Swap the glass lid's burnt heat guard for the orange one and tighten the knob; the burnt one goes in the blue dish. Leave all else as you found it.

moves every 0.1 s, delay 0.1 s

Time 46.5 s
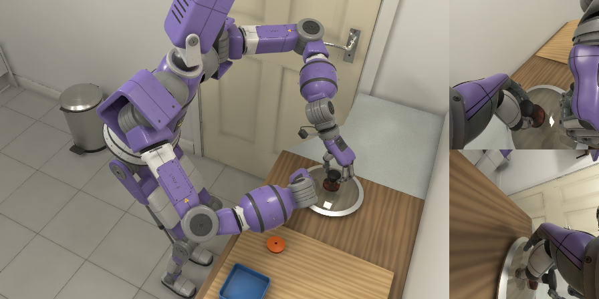C546 R568766461556580522464499593026t512518624i514576625m506543573r490540565e485729405 L587753468500600500421500561034t514480624i524430625m507430625r490457556e568685556

L501501500501445500500e504508452
L501501499501446500500e501506449
L501501499501444500500
L501502499501444500500e495502451
L500502500501446500500e494487452
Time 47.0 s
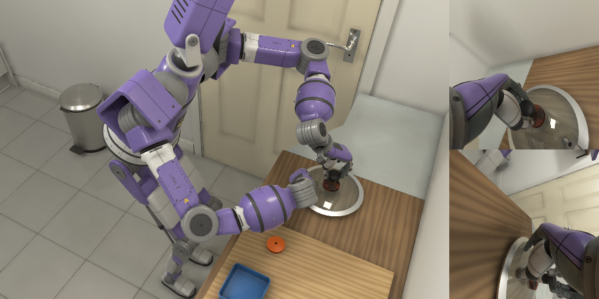C546 R568766461556580522464499593026t512518624i514576625m506543573r490540565e485729405 L587752468500600499406499465034t514480625i524431625m507430625r490457556e569690534

L500502499502447500500e492480455
L501501499501457501500e492484464
L501501499501473501500e494490478
L501501499501486501500
hold
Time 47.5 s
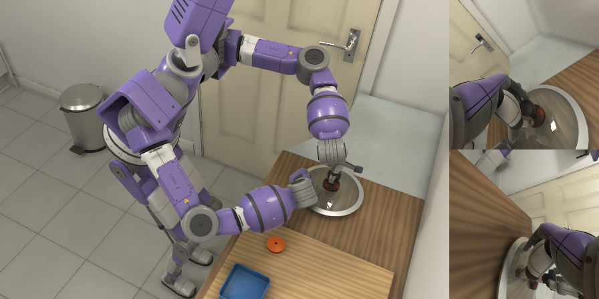C546 R568766461556580522464499593026t512518624i514576625m506543573r490540565e485729405 L587753468500600500460500408034t514480625i524430625m507430625r490457556e566683515

hold
L502501500500500500500
hold
hold
Lt506482496m499508498
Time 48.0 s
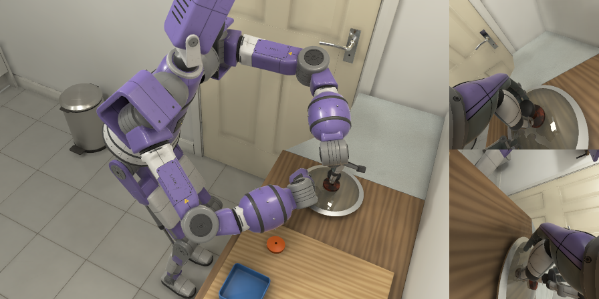C546 R568766461556580522464499593026t512518624i514576625m506543573r490540565e485729405 L587752468501600500464500407034t514480625i524430625m507430625r490457556e566683514

Lt506483496i498510498
Lt502493499i499504499m500503499
L502501499501501501500t499500500i501500500m501500500e499496498
L501501499501504501500t500501500i501499500m501499500e499492498
L501501499500508501500t500501500i500498500m501498500
